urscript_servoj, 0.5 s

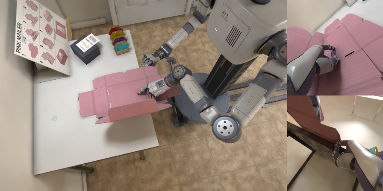R joints -26 17 -8 98 1 35 11, 441 -197 735, 88 27 -39, 37 11 92, 0, tips 32 78 94, 29 109 121, 6 40 64, -10 38 58, -22 37 55. L joints 67 22 -102 114 12 -80 93, 486 -27 793, 21 -5 -98, -96 20 -22, 0, tips 33 -78 94, 29 -114 120, 6 -40 64, -10 -37 59, -22 -37 55. Torso joints 646. Camera 717 344 1761, -18 -36 -92, -87 49 -2
servoj([-0.4484, 0.3000, -0.1341, 1.7034, 0.0248, 0.6082, 0.1898]) # right
rq_move(255) # right
set_thumb([0.032, 0.078, 0.094]) # right
set_index([0.029, 0.109, 0.121]) # right
set_middle([0.006, 0.040, 0.064]) # right
set_ring([-0.010, 0.038, 0.058]) # right
set_little([-0.022, 0.037, 0.055]) # right
servoj([1.1736, 0.3832, -1.7724, 1.9863, 0.2099, -1.3887, 1.6315]) # left
rq_move(255) # left
set_thumb([0.033, -0.078, 0.094]) # left
set_index([0.029, -0.114, 0.120]) # left
set_middle([0.006, -0.040, 0.064]) # left
set_ring([-0.010, -0.037, 0.059]) # left
set_little([-0.022, -0.037, 0.055]) # left
set_torso([0.646])

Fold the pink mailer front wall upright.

servoj([-0.3900, 0.7407, -0.2113, 2.1735, 0.1425, -0.1585, 0.3995]) # right
set_thumb([0.033, 0.078, 0.094]) # right
set_index([0.029, 0.111, 0.121]) # right
set_middle([0.006, 0.040, 0.065]) # right
servoj([1.1742, 0.3760, -1.7730, 1.9577, 0.2689, -1.3739, 1.6046]) # left
set_thumb([0.033, -0.077, 0.094]) # left
set_index([0.027, -0.088, 0.126]) # left
set_middle([0.006, -0.040, 0.065]) # left
set_ring([-0.010, -0.038, 0.059]) # left
